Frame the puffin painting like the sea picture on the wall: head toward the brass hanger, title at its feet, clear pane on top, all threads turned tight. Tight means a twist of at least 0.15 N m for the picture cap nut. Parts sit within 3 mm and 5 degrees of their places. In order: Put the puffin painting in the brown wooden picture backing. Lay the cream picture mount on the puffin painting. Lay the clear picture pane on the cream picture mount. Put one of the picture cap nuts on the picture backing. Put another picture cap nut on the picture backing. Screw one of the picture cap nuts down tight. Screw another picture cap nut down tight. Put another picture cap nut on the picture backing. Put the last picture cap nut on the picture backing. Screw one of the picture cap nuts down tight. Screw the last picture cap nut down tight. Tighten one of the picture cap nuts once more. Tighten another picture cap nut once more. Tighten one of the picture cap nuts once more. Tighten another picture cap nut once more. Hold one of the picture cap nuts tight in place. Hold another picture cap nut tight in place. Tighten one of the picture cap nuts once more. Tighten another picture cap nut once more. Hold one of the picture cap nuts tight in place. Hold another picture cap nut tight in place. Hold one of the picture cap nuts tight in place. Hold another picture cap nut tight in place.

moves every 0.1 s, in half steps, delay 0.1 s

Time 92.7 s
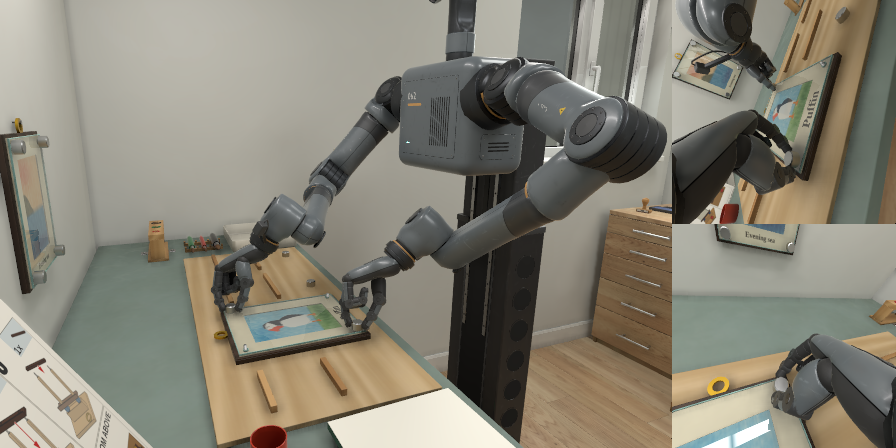C514 R448599466499594465405509529008t517529623i525563625m506544565r487541558e498545562 L514597445486594468598509485007t516469623i525435625m506456566r487459558e594510395

R498494491542406515500t499498500i500502500e449444507 L500498492545404500500t500503500i500498500
R500494490542404523500t499497500i500503500e454444504 L504500493548402506500i500498500
R502496490538402531500t500498500m500500501e462450506 L507500495546402516500i500499500
R506498493531402535500t501503501i500497500m500500510r500499508e468456514 L509500498540404523500t502498500i500502500m500500509r500500508
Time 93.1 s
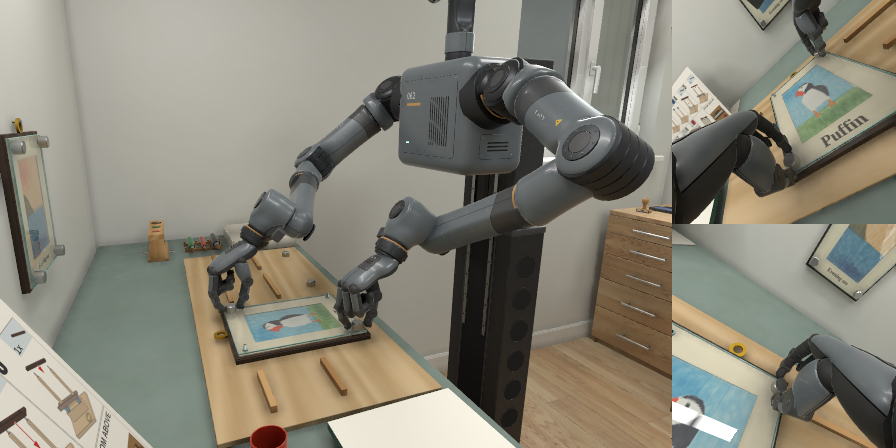C514 R447598466501600497407500464012t516526623i525566625m506544565r487541558e488534564 L515597444500600498585501553011t515473623i525433625m506456566r487460559e594517397

R507498497522406540500t501505501i499495500e474460525 L508502500532406530500t501496501i499504500
R506500499514410540500t501505500i499495500 L508502502526410532500i500504500
R503502503508426530500t501503499i500498499m500500502 L505502503516426528500t501501500e515554534
R502502502502450519500t501507498i500495498m500500498r500500499 L502502502508452518500t501497499i500503499
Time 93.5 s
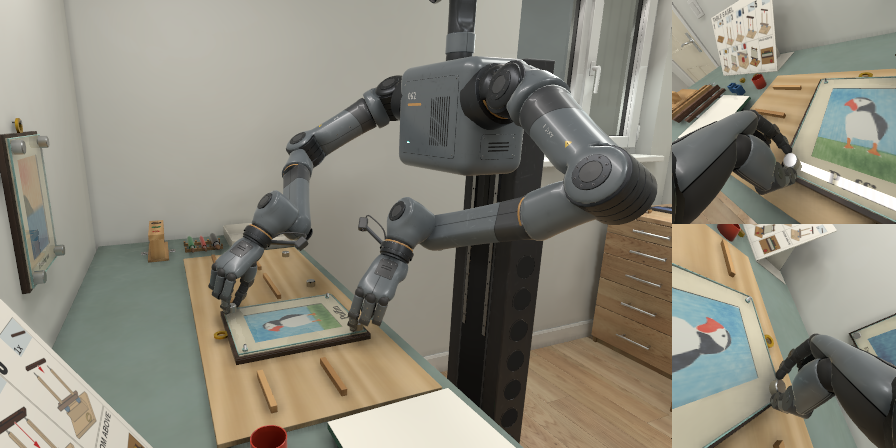C514 R448598465469595506456492411010t516527624i525563625m506544575r487540566e482525568 L516598445473595516529492595008t516471624i525436625m506456574r487460566e601527403

R498502498498492502500t501510497i499491496m500500497r500500497 L498502500502492502500t502492497i500508497m500500497r500500497
R498500498497532487500t500509497i499492497m500500497 L497500497494530489500i499506498
R497500497494564472500t500505499i500496499m500500497r500500497e512522474 L493500496485564476500t501496499i500502499m500500497r500500497
R494500499490584463500t502505499i500495499m500500497r500500497 L491500496476586470500m500500497r500500497
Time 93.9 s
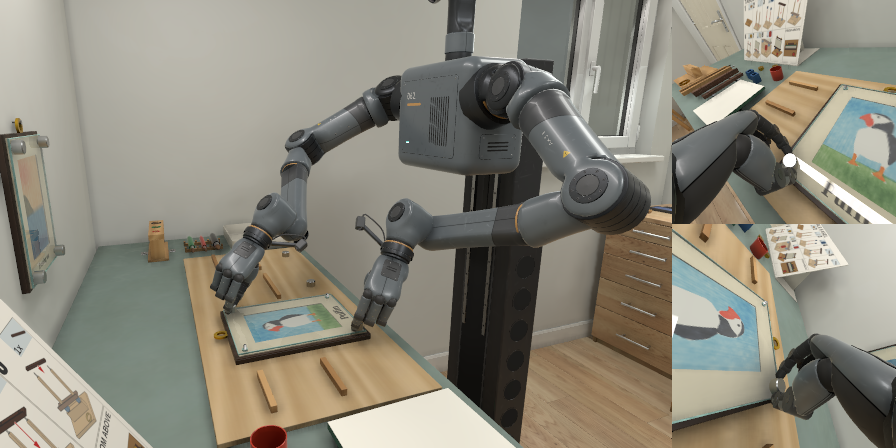C514 R447598465466594504465491407008t516529623i525562624m506544572r487540564e482525570 L516598445469594515520491598008t516471623i525437624m506456573r487460564e601529404

R493502503480594461500t503504499i500497499m500500497e524538473 L492500498468594468500t501496499i500503499m500500497r500500497e470446469
R495504505472598461500t504506499i500496499m500500497r500500497 L491502502461596471500t501494499i500504499m500500497r500500497e467454474
R496506509465596466500t503507498i499494498m500500497 L492500507457596480500t500493499i499505499m500500497r500500497e473462482
R499506512461596473500t502508498i499493498m500500497r500501497 L496500507454596488500t500495499i500504499m500500497r500499498
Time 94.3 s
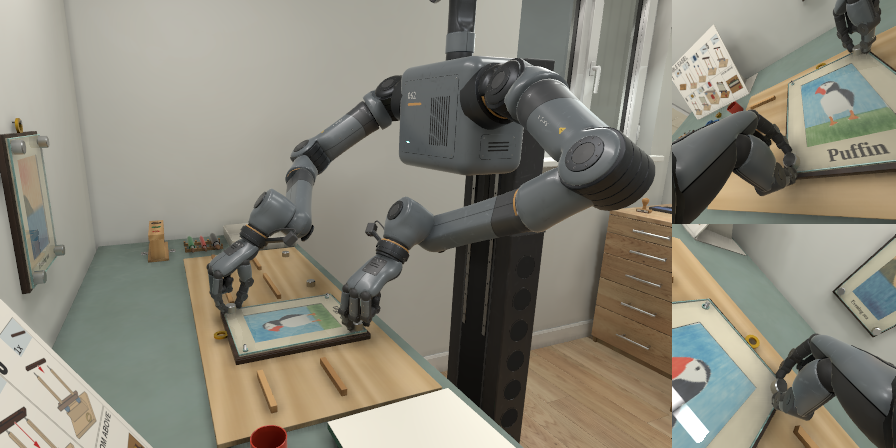C514 R447598465498600501413499451008t516528623i525562624m506544568r487540561e486532564 L515598444498600502577500564008t517471623i525437624m506456569r487460561e594519398

R502506511459596483500t501509498i499492497m500500497 L500502508456596496500t500494499i499505499m500500497r500499498
R504506509461594491500i499491497e550548488 L504502509460592504500t501493498i500506498m500500497
R507506508470576498500t502509498m500501498r500501499e538536486 L507502508470574506500t501492498i499507498m500499498r500499498
R505506505479552502500e530526484 L505504505482552506500t501492498i499509498m500499498
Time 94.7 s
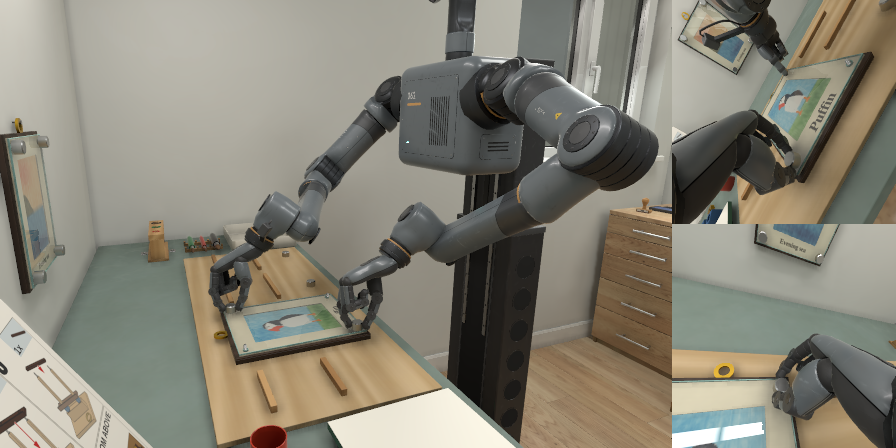C514 R448599466502595469402508520007t516530623i525562624m506544565r487541558e496543563 L514597444490595470599509495006t516469623i525436624m506456565r487459558e593511395

R503506505489528502500r500501499 L505504505493528503500i499510497r500499499
Lt501492498i499511497
R502504502
R502504502502500500500
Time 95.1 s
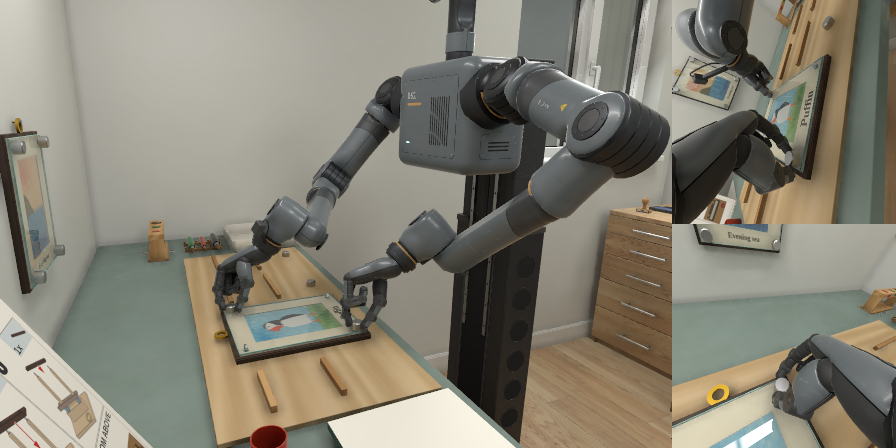C514 R448599466492591460410511543007t516530623i525562624m506545564r486542557e500547561 L514597445478591465595511470006t516468623i525436624m506455563r486458557e595508394

hold
L500500500500500500500t502492498
hold
hold
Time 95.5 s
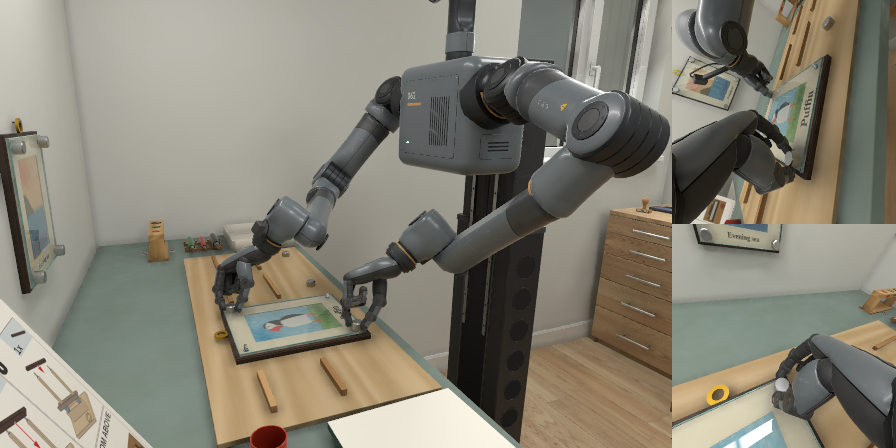C514 R448599466492591460410511543007t516530623i525562624m506545564r486542557e500547560 L514597445478591465595511470005t516468623i525437624m506455563r486458557e595508394

hold
R500502502508480500500t502507499i499492498 L502500502507480495500t502493498i499508497
R498500500516456499500t501503499i500497499 L502500500516456491500t501497499i500504499
R497498497528432502500t499500500i500501500 L500500498528432492500t500501500i500499500
R495496495538414506500t498499500e450452514 L501498496536414494500e490532510
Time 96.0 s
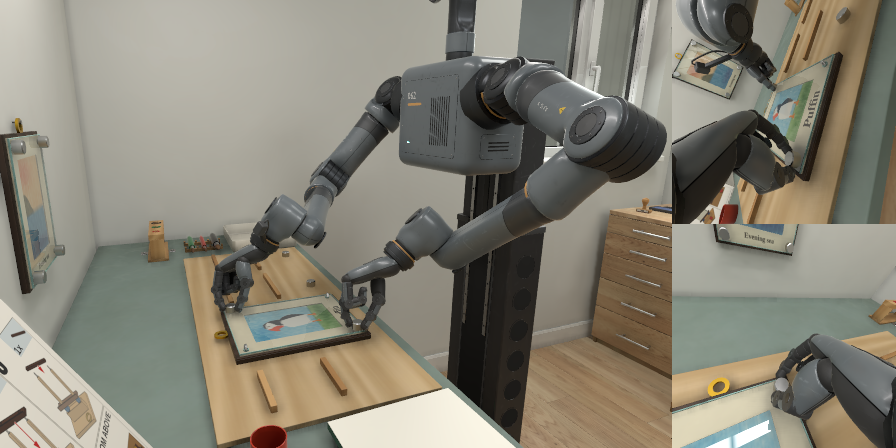C514 R448599466498594465405509529008t517529623i525562624m506545564r486542557e498545562 L514597445486594468598509485006t515468623i525437624m506455563r486458557e594510395

R497494493544404516500t498498500i500501500 L503498497543406499500t501502500i500498500
R499494494542402523500t499498500i500502500 L503500495546404506500t501502500i500498500
R504496493538402531500t500498500e459448510 L505500495546402516500t501503500i500497500e519534514
R505498495531402537500t501503501i500499501m500499511r500498510e464450515 L508500500542402525500t502501501i500502501m500501512r500502510
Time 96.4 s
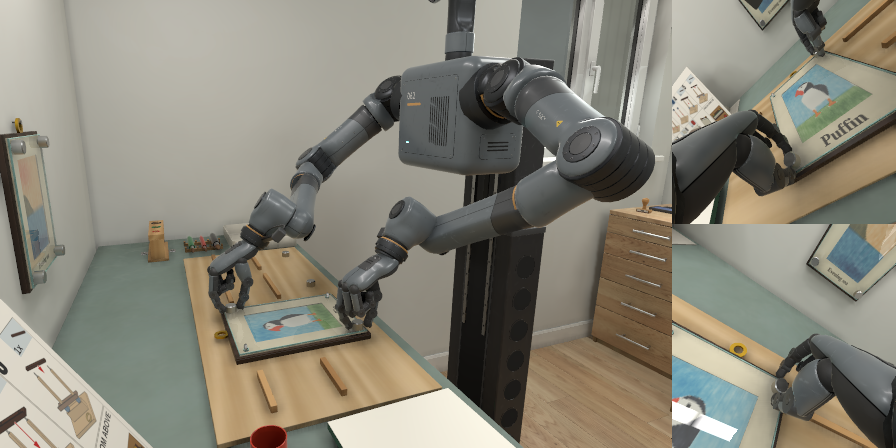C514 R448598466501600497407500464011t516527623i525564624m506545564r486542557e488535564 L515598444501600497585501553010t515471623i525434625m506455563r486458557e595517397

R506498499522404540500t501505500i500497500 L510500502534404530500t501501500i499504500
R506500501514408538500t501500500i500496500 L509502504526410532500t501500500i500505500m500500509
R503502503508426530500t501503499i500498499 L505502505514428528500t501496500i500504499e515556534
R502502500502450519500t501508498i500494498m500500499r500500499 L503502505506452518500t501492499i500507498m500500498r500500499
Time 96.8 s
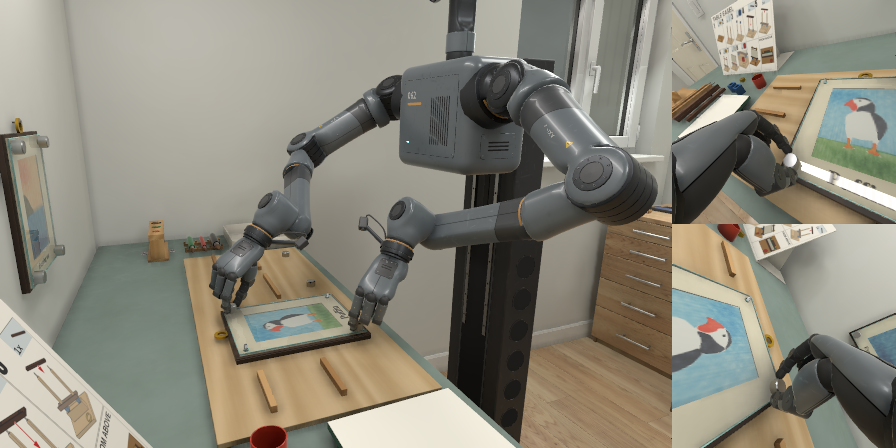C514 R448598465470595506456492411009t517528624i525564625m506544574r487540566e482525569 L516597445473595516529492595010t517473623i525436625m506456574r487460566e601528403

R500502500499492504500t500513497i499490497m500500497r500500497 L500502500502492502500t501488497i499511496m500500497r500500497
R498500500499532487500e503508486 L497500497494530489500i499512496m500500497
R495500497494564472500t500509498i499492498m500500497r500500497 L493500496485564476500t501489497i499512496m500500497r500500497
R492502498488584463500t502505499i500495499m500500497r500500497 L491500496478586469500t501491498i499510497m500500497r500500497e473440463
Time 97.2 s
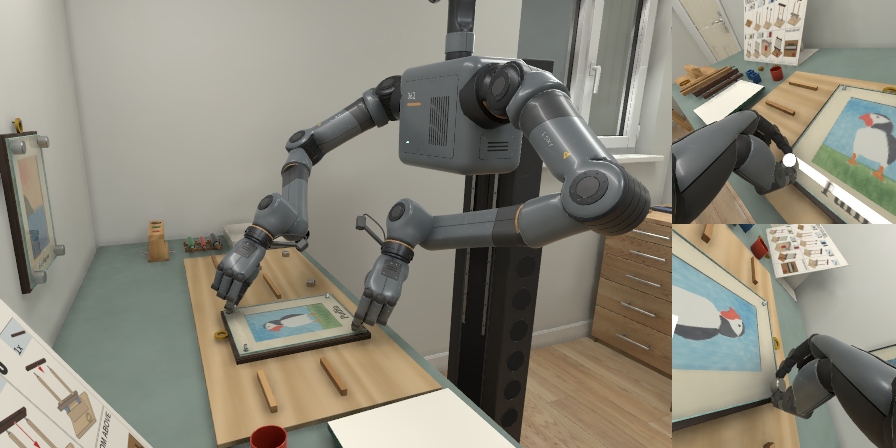C514 R448598465466594504465491407007t516530623i525563625m506544572r487540564e482525570 L516598445469594515520491598007t516470623i525437625m506456572r487460564e601530405

R493502503480594461500t503505499i500497499m500500497 L492502500470594469500t502495499i500506498m500500497e468442468
R494504507474596461500t505507499i500496499m500500497r500500497e529540480 L491502504461596473500m500500497r500500497e468456477
R498506510465598466500t505508498i500494498m500500497e535546489 L494502507455596480500t502494499i499507498m500500497e475466484
R500506510459598473500t504509498i500493498m500500497r500501497e542552495 L496500507454596488500t501492498i499508498m500500497r500499497e485470486
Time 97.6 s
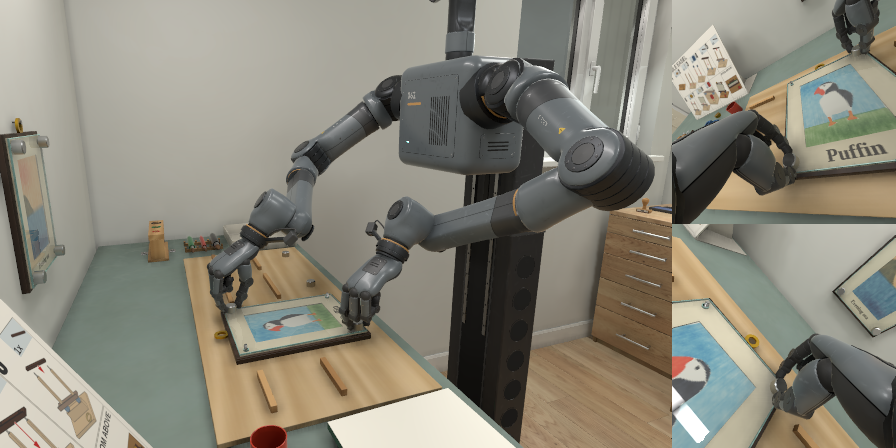C514 R447598466497600502413499451007t515529623i525563625m506544568r487540561e487532565 L515598445498600502577500563007t517470623i525437624m506456568r487459561e595519398

R502506509459596483500t503509498i499491497m500500497e548554494 L500502508456594496500t501491498i499509498m500500497e497468487
R505506507461592491500t503510497i499490496r500501498e550552488 L504502509460592504500t501490497i499510497r500499498e506466489
R507508506468576497500m500501498r500501499 L507504508470574506500t501489497i499511496m500499498r500499498e512468490
R505508503479554502500i499490497r500501499 L505504505482552506500
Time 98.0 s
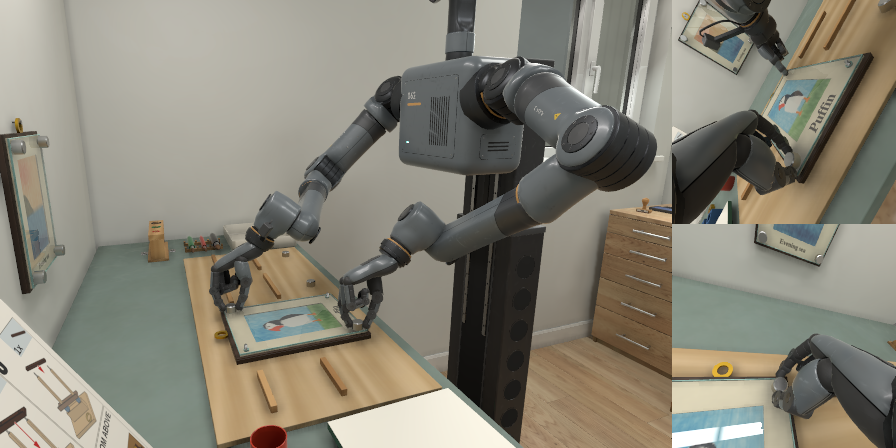C514 R448599466502595469402508519007t516530623i525563624m506544565r487541558e496543563 L514597445490595470599509496007t517470623i525437625m506456565r487458558e593512395

R503506503489530502500r500501499 L505504505493528503500r500499499
hold
L505504505502502498500
hold
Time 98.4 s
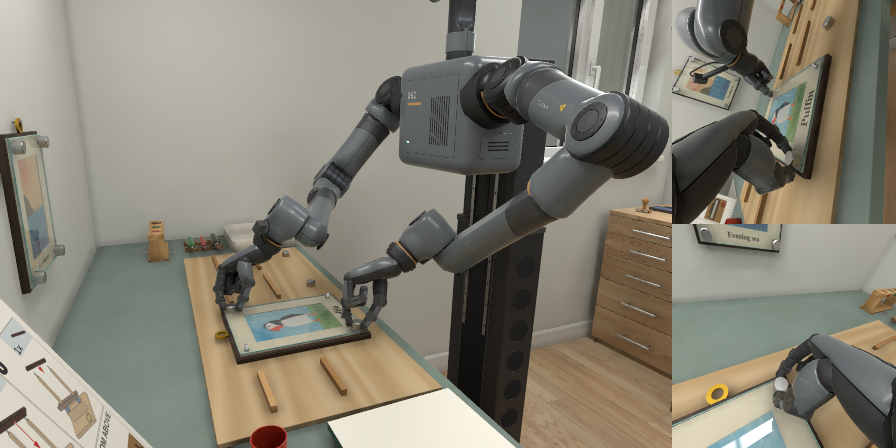C514 R448599466492591460410511543007t515531623i525563625m506545564r486543556e501547561 L514597445479591465595511470005t516468623i525437625m506455564r486457556e595508394

hold
R498502502508480500500t503507499i499492498
R496502499516458500500t501502499i500497499
R495498497528434502500t499500500i500501500e457464517
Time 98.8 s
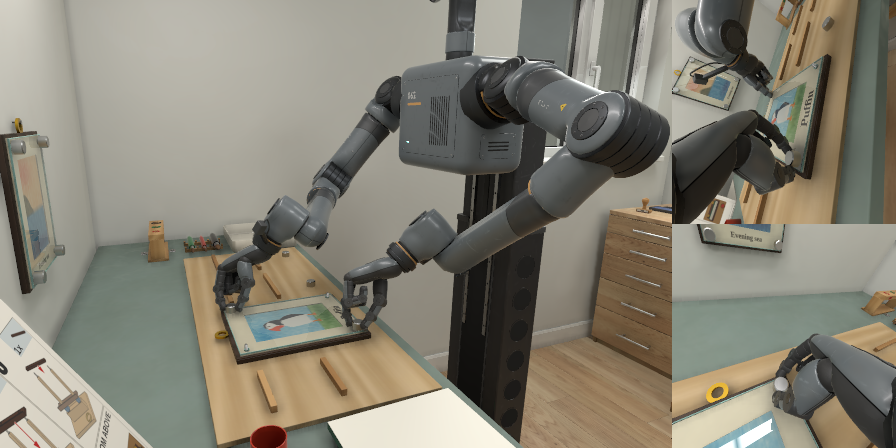C514 R448599466495592462408510538007t516530623i525563625m506545564r486543556e500546562 L514597445478591465595511470005t516468622i525437625m506455564r486457556e595508394

R495496495538414506500t498499500i500502500
R497494493542406515500t498499500i500502500
R502494492542402523500t499498500i500503500
R504496493538402531500e459448508
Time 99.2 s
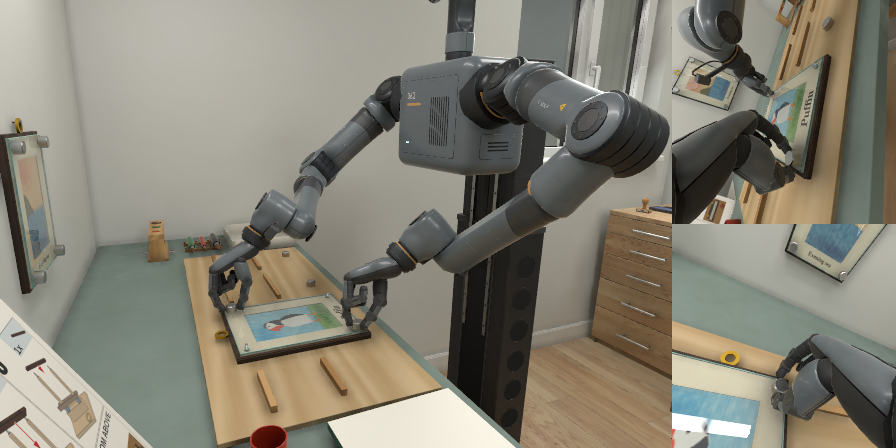C514 R448599466505599488402503482011t515528623i525565625m506545564r486543556e491538564 L514597445478591465595511470005t516468623i525437624m506455564r486457556e595508394

R503496495531404537500t502502500i500498500m500499511r500497510e464450515
R507498497522404540500t502504500i500496500
R508500500514408538500t501500500
R506502501506426530500t500501500i500499500 Lt503492498
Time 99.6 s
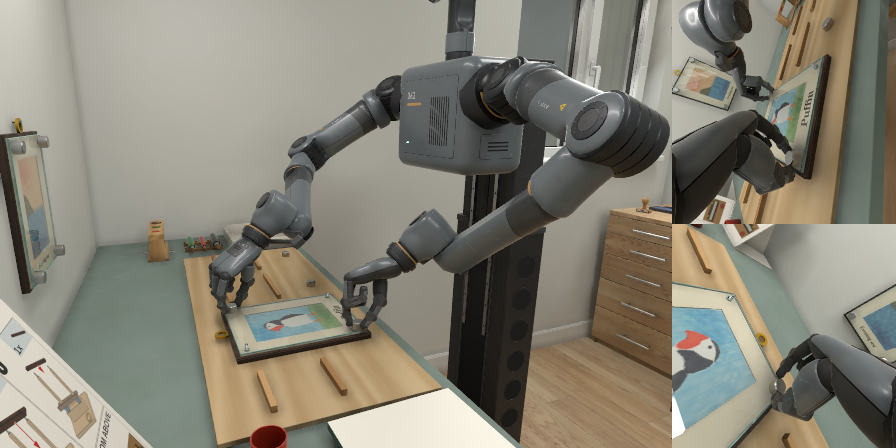C514 R447598465482598509433494426011t516527623i525565625m506544569r487540561e483527567 L514597445478591465595511470005t516468623i525437624m506455564r486457556e595508394

R504502501502450519500t501505499i500496499m500500499r500501500e489480520
R502500500499492504500t501510498i500492497m500500497r500500497
R498500500497532487500t501512497i499490496
R497500497494564472500t501509498i500493498m500500497r500500497e512522474
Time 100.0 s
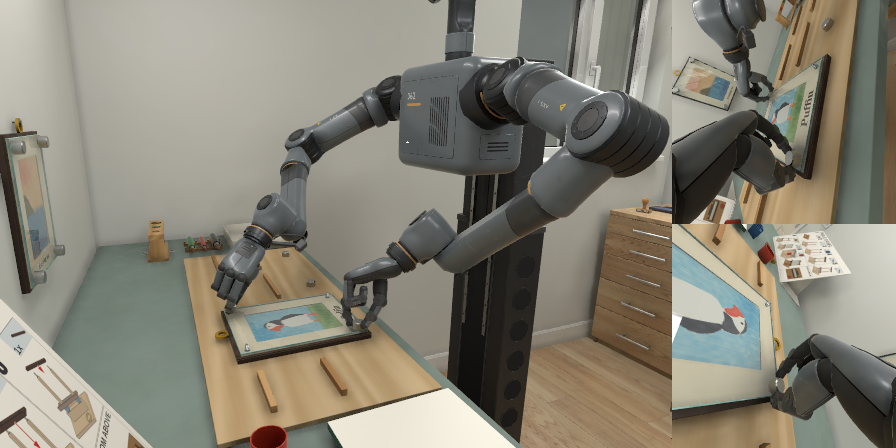C514 R448598465462592501473490404008t517528623i525563624m506544573r487540565e481524571 L514597445479591465595511470005t516468623i525437624m506455564r486457556e595508394

R494500501490584463500t502506499i500497499m500500497r500500497
R495502503480594461500t503507499i499496499m500500497r500500497e524538473
R497504505472598461500t504509498i500494498m500500497r500500497
R501504506464598466500t507509498i499493498m500500497r500500497
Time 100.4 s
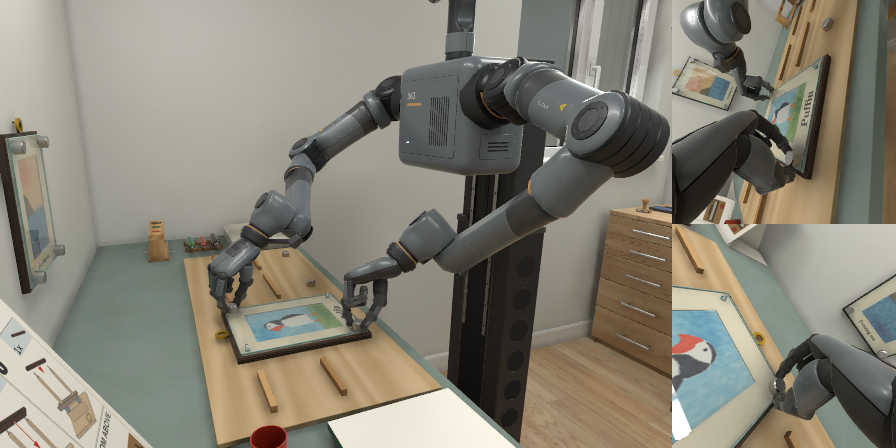C514 R447598466485599508430495429008t514528623i525562624m506544570r487540562e485530566 L514597445479591465595511470005t516468623i525437624m506455564r486457556e595508394

R507504506459596473500t505509498i499492498m500500497e542550493
R507504504457596482500m500500497r500501498e546550494 L502502502t504489497i499507498
R510504500459592491500i499493498m500500497e550550486
R508504502468576497500t503504499i500494498m500501498r500501499e545540481
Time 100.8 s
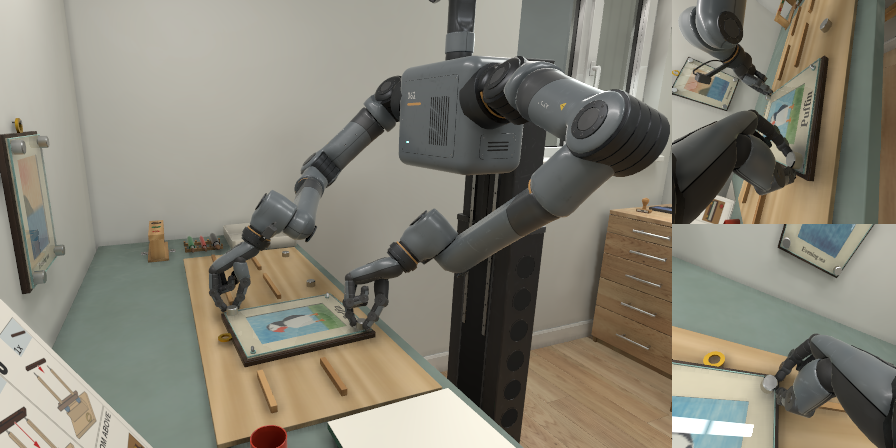C514 R448599467505597477400506503000t515538621i524557623m506544565r487540558e494541564 L515598445479591466595510469005t516470623i525441623m506455564r486457556e595508394

R506504499477554501500t503503500r500501499e533526481
R503504497489528502500r500501499
R499502494498510502500r500502499
Ri500498500
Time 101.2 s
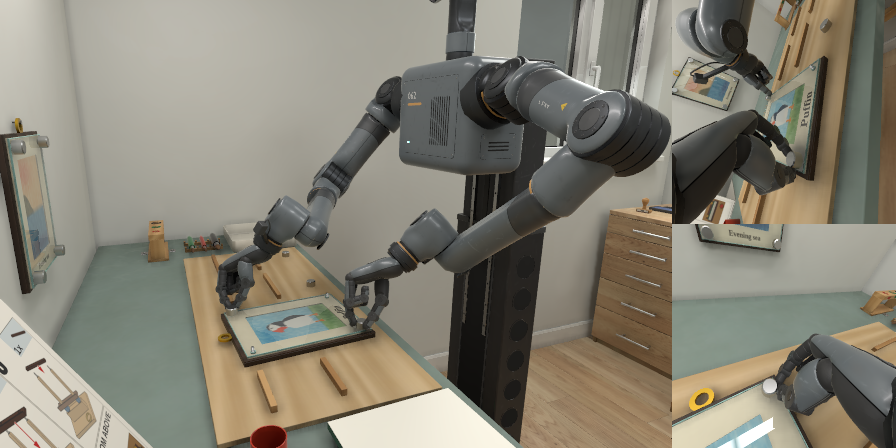C514 R449599467492592461410510542000t515541620i524553622m506545563r487542557e501547562 L515597445479591465595510470005t516469623i525441624m506455564r486457556e595508394

Rt503498501i500500501
Rt502497502i500501501r500500501 L498500500500500500500
Rm500500501r500499501
Ri500501500
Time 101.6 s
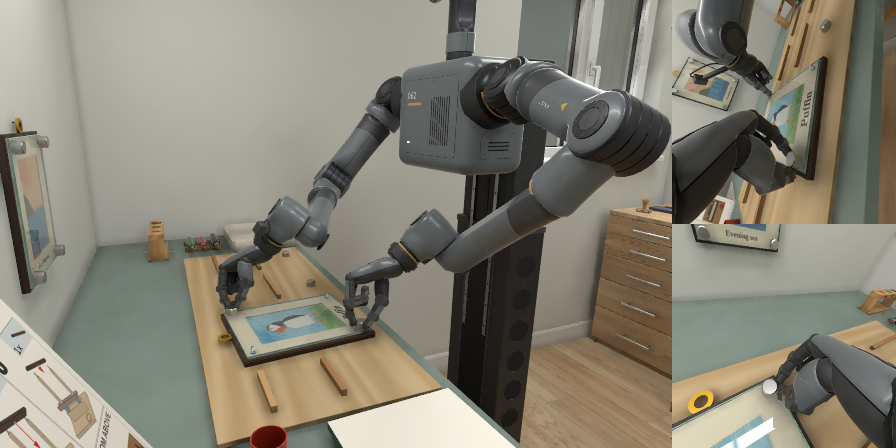C514 R449599467492592461410510543000t515541621i524554623m506545563r486543556e501547561 L515597445479591465595510469005t516469623i525440624m506455564r486457556e595508394

Rm500499502r500499501
Rt503497501 L498500500500500500500
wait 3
R501504496 L498500500502498500500
R502502498t502495502i500502501m500500501r500500501 L498500502504490499500t501495499i500503499
R504500499t502488503i501509502m500500505r500499505 L497500503507480497500t500501500i500499500
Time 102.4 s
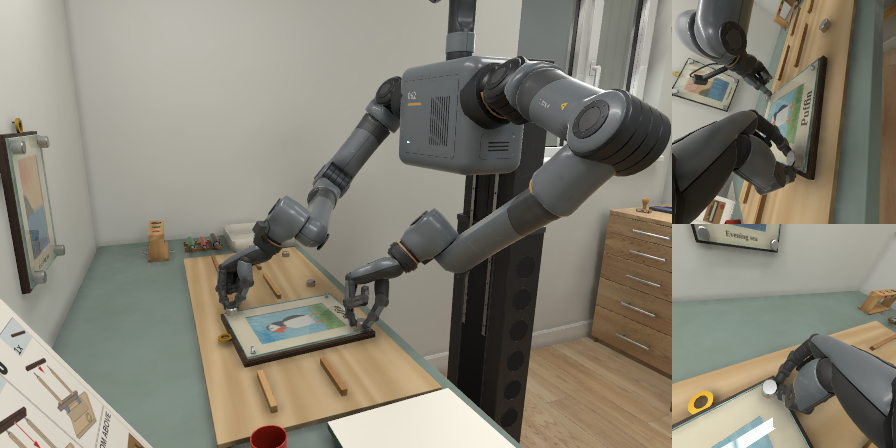C514 R448599467492592461410510543000t515541621i524555623m506544566r487542558e501547561 L515597445479591465595511469004t517469623i525441624m506455564r486457556e595508394

R502494498t501481503i501516502m500499507r500498507 L497498503509472496500
R502488498t501480502i501515501m500500507r500498507 L498494502511466494500t501501500i500498500
R500484500t501484500m500500505r500500505 L496488499515460495500t501501500i500497500
R499480506t500493500 L495480503517460496500t501502499i500496500
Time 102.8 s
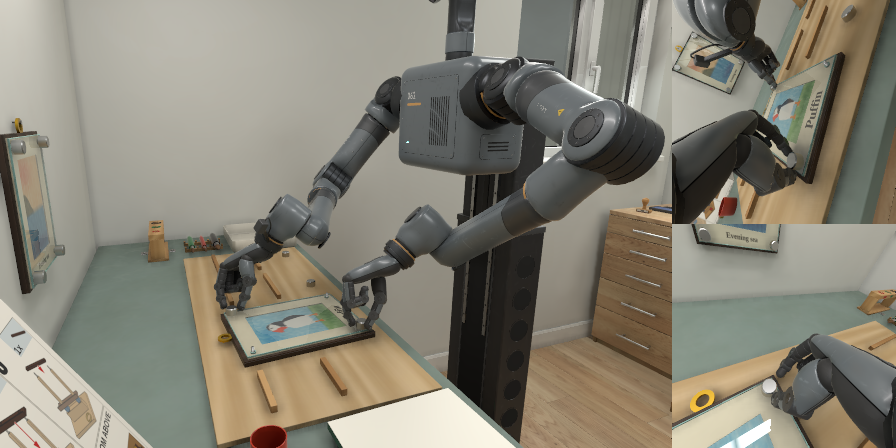C514 R449598467492592461410510543014t516525624i525569625m506543572r487540564e501547562 L515597445488594468599509489008t515472623i525439624m506455564r486457556e594511395

R503476531502496500500t500498500 L488474528513478495500t502507500i501491501m500501505r500502504e477508501
R507476561508492500500 L478472555509502496500t502508500i501491501m500502507r500503506e462512504
R508484584510490500500 L467480575507514497500t501506501m500502507r500502508e451526510
R512494595510488500500t500501500 L462490588509518496500i500496500m500500506e441538518
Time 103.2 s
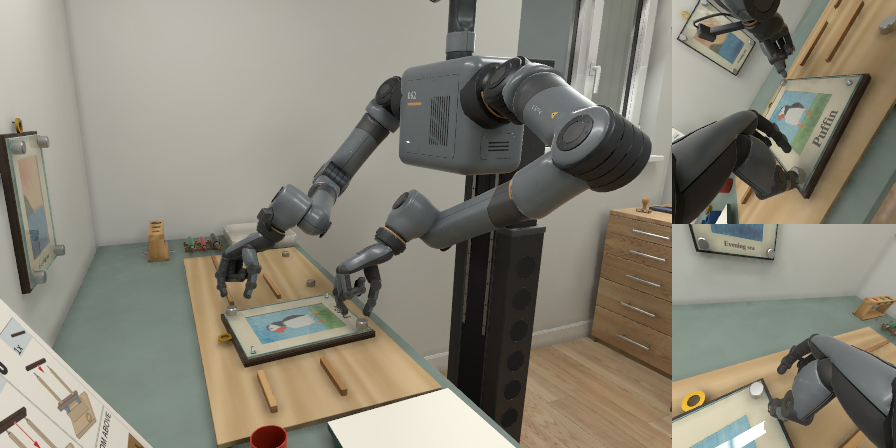C514 R450593474493593463409509540023t517519623i526572625m506544575r487541567e500547569 L512592451496597478600505505018t517478623i526431624m506456568r487459560e590513396

R515498600511488498500 L459496595509520496500t499500500m500499504r500500504e433542524
R515498601513488499500 L458498599511520496500i500499500m500499503e428540529
R514498605512488501500 L457498603511522496500e425536535
R515500612512488501500 L457500605511522496500r500500501e426534541
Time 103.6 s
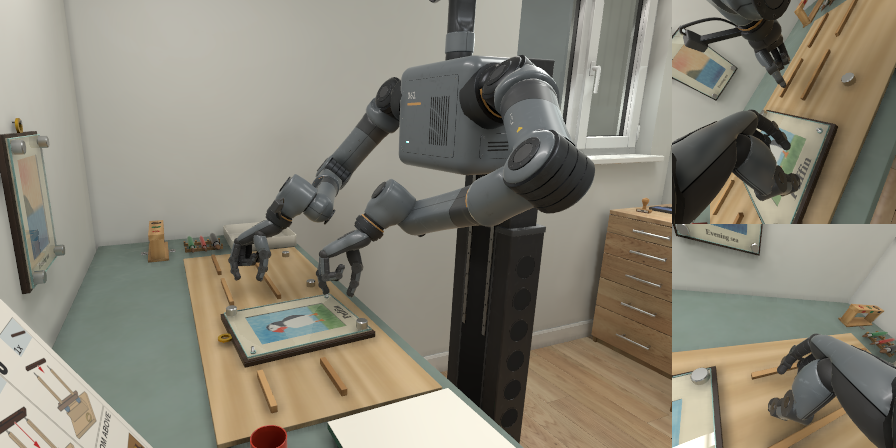C514 R453592493496595469406507534022t517520623i526572625m506544575r487541567e503544589 L505591470496599484600503492022t517480624i526427624m506456573r487460565e575522401

R516500616512488501500 L457500601511520496500e429528546
R518500616513488499500 L458500597511520496500e433522547
R516500614513488499500 L462502590511520496500e441518546
R516502614512488501500 L466504581509518496500e447514546
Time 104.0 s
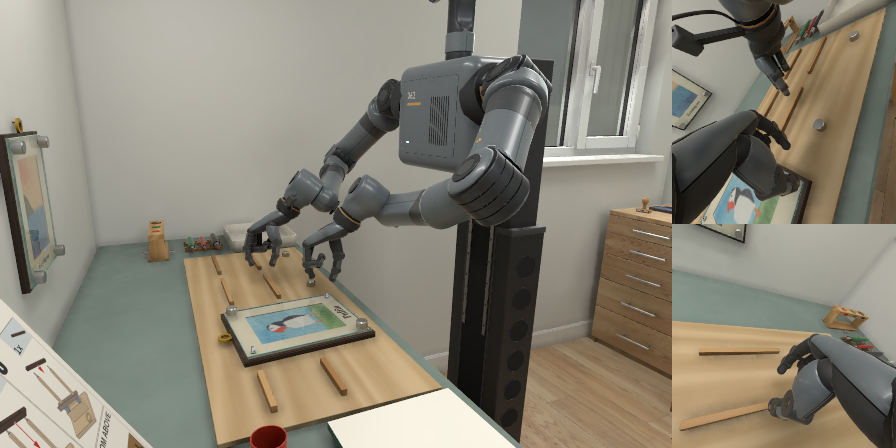C514 R457592522498598479403503524022t517520623i526572625m506544575r487541567e509534612 L494591495498600493597500474022t517480623i526427624m506456574r487460567e558528411

R515502610512488501500 L474508562507514497500e461512537
R516502606513490499500 L482512543506510499500e478510528
R515502601513490499500 L491514523e490508516
R514502597510490500500 L496512509502502500500
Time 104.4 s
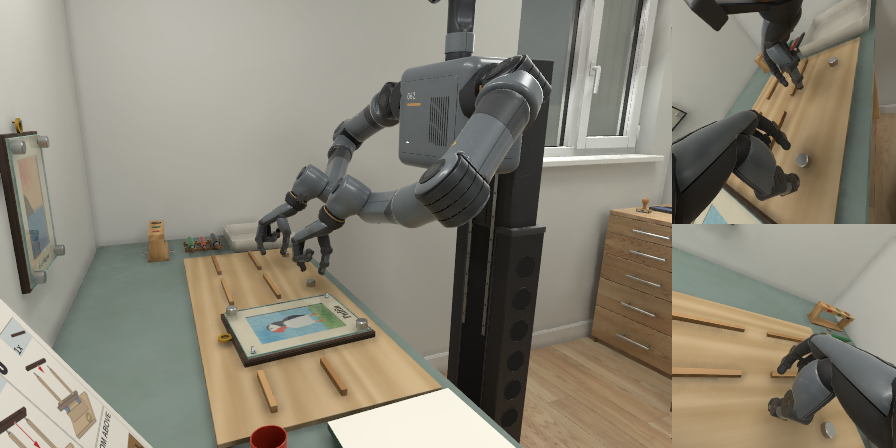C514 R461592547500599488401501516022t517520623i526572625m506544575r487541567e516515629 L488593510500600499593500464022t517480623i526427624m506456574r487460567e549531420

R515504591510490500500 L499508504502502500500
R513504583510490500500e505412513 L500504502
R510508568508492500500
R508512549506494499500 L498500500
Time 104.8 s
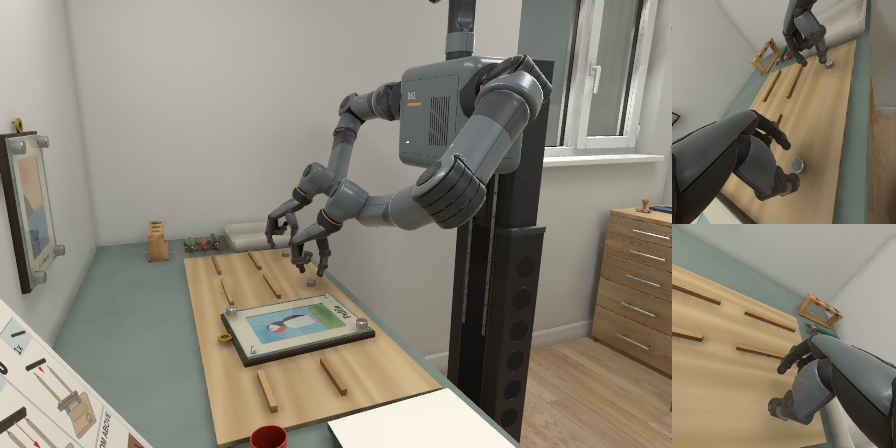C514 R464593567500600496400500507022t517520623i526572625m506544575r487541567e520494635 L488595512500600500593500462022t517480623i526427624m506456574r487460567e549532421

R504514528
R501512515502498500500
R501508506
R502504502
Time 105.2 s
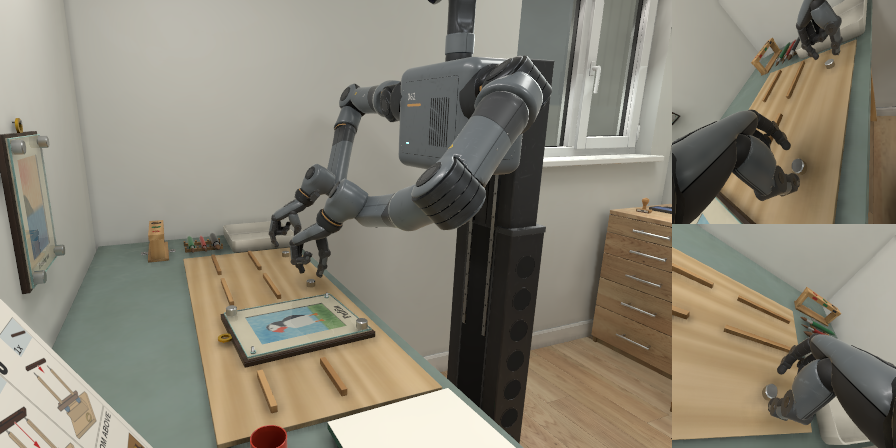C514 R465595575500600499400500504022t517520623i526572625m506544575r487541567e520489635 L487595512500600500593500462022t517480623i526427624m506456574r487460567e549532421

hold
hold
hold
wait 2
R498506500 L502506500
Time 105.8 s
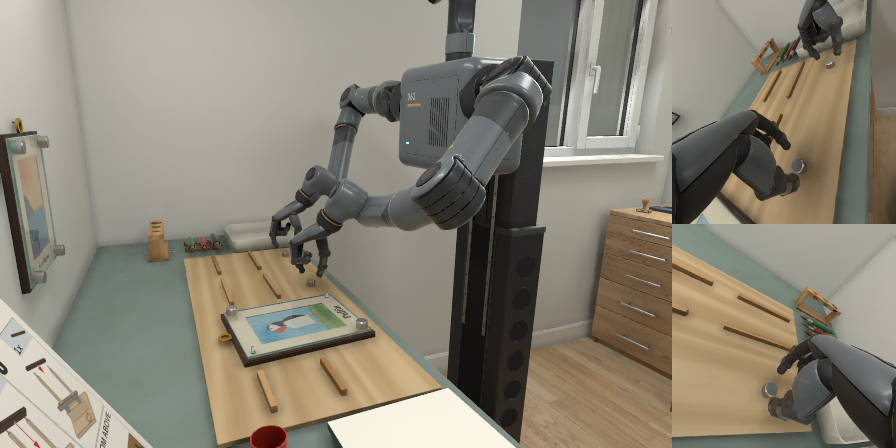C514 R465596575500600499400500504022t517520623i526572625m506544575r487541567e520489635 L487595512500600500593500462022t517480623i526427624m506456574r487460567e549532421

R498514498 L502514500
R500518498 L502518500
R502520500t500503500i500497500 L502520500t500498500i500501500
R502520500t500502500i500498500 L502520500t500496500i500504500
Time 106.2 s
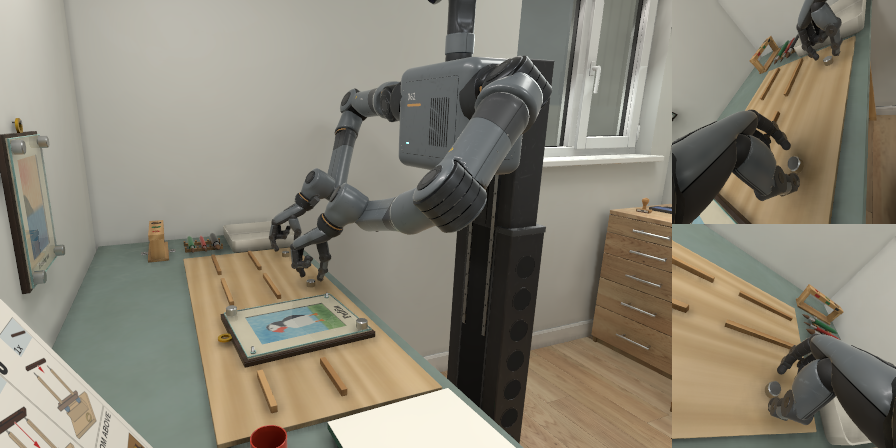C514 R465599575500600499400500504022t517520623i526572625m506544575r487541567e521493635 L488598512500600500593500462022t517480623i526427624m506456574r487460567e549533421

R500516500t501506499i500494499m500500498r500500498 L500516500t500493500i499506500
R500510500t500504500i500496500m500501500r500499500 L500512500t500490500i499510500
R500506500t500508500i500496500 Lt500498500i500502500
Rt500505501i500497501m500500501r500500501 L500502500i500500501
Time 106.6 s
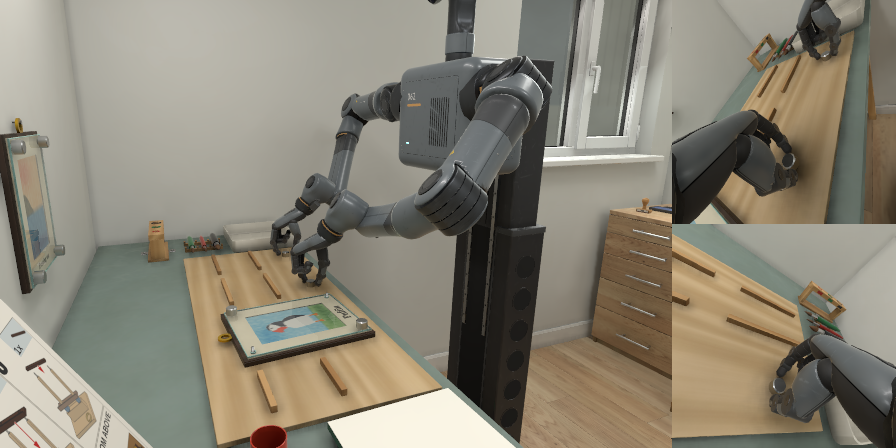C514 R465602575500600499400500504014t517525623i525567625m506544574r487540566e522497636 L488601512500600500593500462010t517472623i525435625m506456574r487460567e550535422

Rt500503500i500496500 Lt500499500i500502500
Rt500503500i500495500 Lt501494499i500507499m500500499r500500498
Rt500503499i500496499r500500499 Lt501489497i499512496m500500497r500500497
Rt501508498i500493498m500500497r500500497 Lt500499500i500502500m500500501r500500501
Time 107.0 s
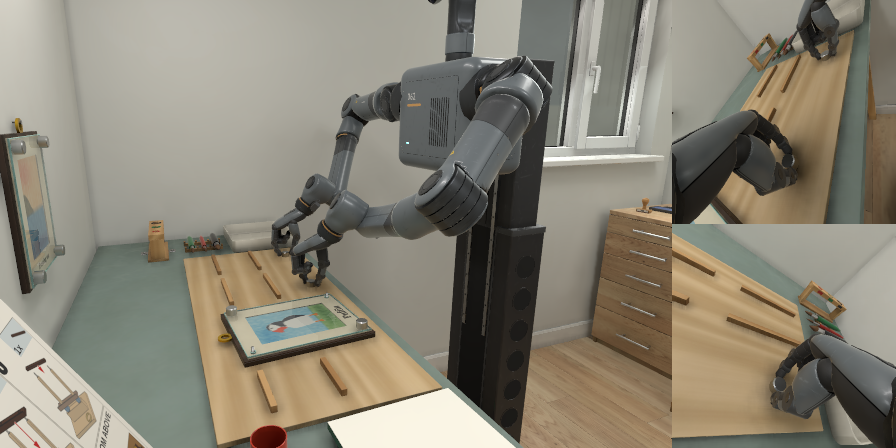C514 R465602575500600499400500504009t517528624i525564625m506544575r487540567e522497636 L488601512500600500593500462008t517471623i525437625m506456574r487460566e550535422

R500498500t501512497i499490496 L500498500t501495499i500505499m500501500r500500501
R500492500m500500497r500500497 L500492500t501491498i499509497m500500497r500499498
R500484500t502512497i499489497m500500497r500500497 L500484500t502489497i499511496m500500497r500500497
R500476500m500500497r500500497 L500476500t502488497i499511496m500500497r500500497
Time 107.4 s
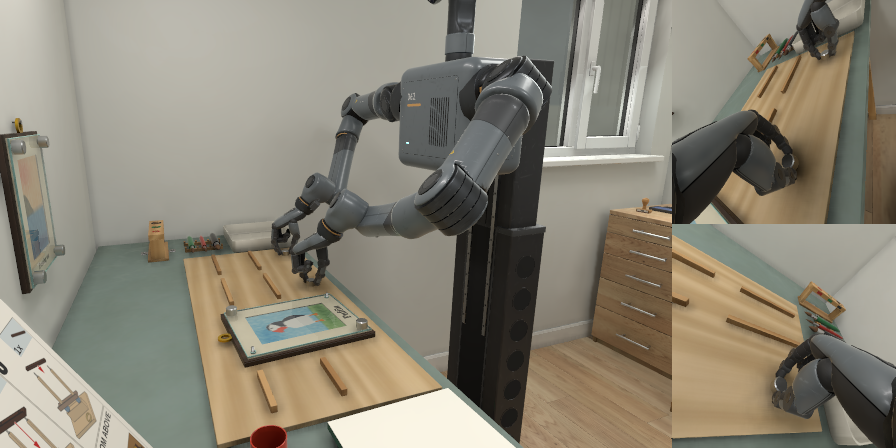C514 R465601575500600499400500504006t515530623i525563624m506544572r487540564e522496636 L488600512500600500593500462007t516471623i525438625m506456572r487459564e550535422

R503470495m500500497r500500497 L499470496500498500500i499510497m500500497r500500497
R509464475502494500500m500500497r500500497 L495464476500490500500e502478482
R519462451502486500500 L488464452500482500500m500500497r500500497
R528474428500482500500i499489496m500500497r500501497 L484474431500476500500
